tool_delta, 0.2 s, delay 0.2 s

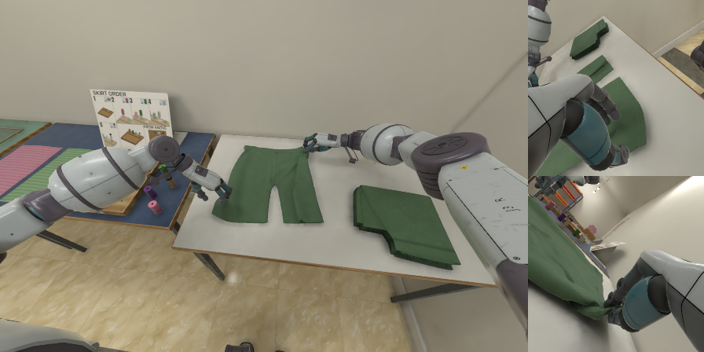R 226 607 708, -53 77 36, -81 -58 4, 0, tips 20 46 154, 35 61 154, 5 61 153. L -199 580 384, -1 100 0, -99 -1 10, 47, tips 22 -26 153, 30 -93 154, 6 -95 154. Base. Camera 661, 0 76 65, 100 0 0

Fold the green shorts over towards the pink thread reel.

R500500500500500500501t505529489i493482492m501494497 L500499544498500500502t499503500i500500500m500502500 B500500500
